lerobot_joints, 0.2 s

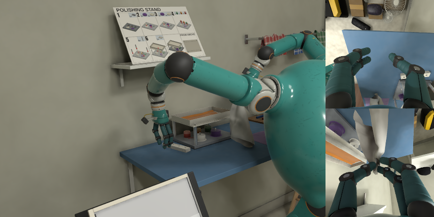R joints 131 65 -83 135 92 -49 -49, 365 25 269, 24 53 -81, -91 41 0, 2, tips 0 -17 143, 12 8 143, -12 -3 145. L joints 46 118 -39 114 -67 67 17, 369 454 138, 0 -6 -100, 100 0 0, 41, tips 0 30 146, 12 -29 147, -12 -28 146. Torso joints 426. Base. Camera -725 1092 558, 84 -50 -21, -52 -85 -7
{"right_j1.pos": 131.4, "right_j2.pos": 65.2, "right_j3.pos": -83.3, "right_j4.pos": 135.5, "right_j5.pos": 92.1, "right_j6.pos": -49.4, "right_j7.pos": -49.5, "right_grip.pos": 2, "right_thumb_x.pos": 0.0, "right_thumb_y.pos": -16.9, "right_thumb_z.pos": 143.3, "right_index_x.pos": 11.5, "right_index_y.pos": 7.6, "right_index_z.pos": 143.4, "right_middle_x.pos": -11.5, "right_middle_y.pos": -3.3, "right_middle_z.pos": 144.7, "left_j1.pos": 45.8, "left_j2.pos": 118.0, "left_j3.pos": -39.1, "left_j4.pos": 114.4, "left_j5.pos": -66.6, "left_j6.pos": 67.4, "left_j7.pos": 17.4, "left_grip.pos": 32, "left_thumb_x.pos": 0.0, "left_thumb_y.pos": 29.6, "left_thumb_z.pos": 145.8, "left_index_x.pos": 11.5, "left_index_y.pos": -28.6, "left_index_z.pos": 146.6, "left_middle_x.pos": -11.5, "left_middle_y.pos": -28.2, "left_middle_z.pos": 146.5, "t1.pos": 425.7, "forward.pos": 0.0, "left.pos": 0.0, "turn_left.pos": 0.0}

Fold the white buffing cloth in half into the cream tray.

{"right_j1.pos": 130.3, "right_j2.pos": 60.1, "right_j3.pos": -84.5, "right_j4.pos": 133.2, "right_j5.pos": 88.4, "right_j6.pos": -49.3, "right_j7.pos": -47.2, "right_grip.pos": 0, "right_thumb_x.pos": 0.0, "right_thumb_y.pos": -10.6, "right_thumb_z.pos": 140.8, "right_index_x.pos": 11.5, "right_index_y.pos": 7.6, "right_index_z.pos": 143.0, "right_middle_x.pos": -11.5, "right_middle_y.pos": -9.2, "right_middle_z.pos": 141.8, "left_j1.pos": 45.8, "left_j2.pos": 118.0, "left_j3.pos": -39.1, "left_j4.pos": 114.3, "left_j5.pos": -66.6, "left_j6.pos": 67.4, "left_j7.pos": 17.4, "left_grip.pos": 32, "left_thumb_x.pos": 0.0, "left_thumb_y.pos": 29.7, "left_thumb_z.pos": 145.8, "left_index_x.pos": 11.5, "left_index_y.pos": -29.0, "left_index_z.pos": 146.5, "left_middle_x.pos": -11.5, "left_middle_y.pos": -28.6, "left_middle_z.pos": 146.4, "t1.pos": 425.8, "forward.pos": 0.0, "left.pos": 0.0, "turn_left.pos": 0.0}
